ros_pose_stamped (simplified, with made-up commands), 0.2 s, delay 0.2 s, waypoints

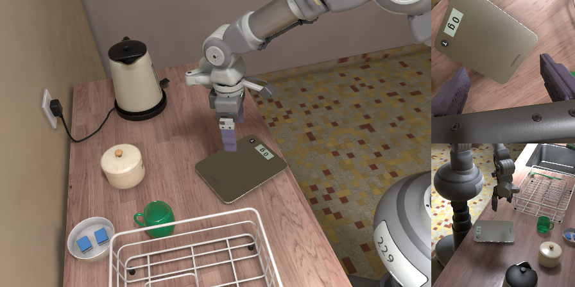R 406 -342 188, -5 7 -100, 48 87 4, 94. Camera 591 232 774, -16 -68 -72, -96 28 -5
pose: {position: {x: 0.4062, y: -0.3417, z: 0.1877}, orientation: {x: -0.249, y: -0.968, z: -0.029, w: 0.034}}
gripper: {position: 0.0940}

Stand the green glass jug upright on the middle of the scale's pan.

pose: {position: {x: 0.5102, y: -0.3104, z: 0.1698}, orientation: {x: -0.358, y: -0.932, z: -0.035, w: 0.048}}
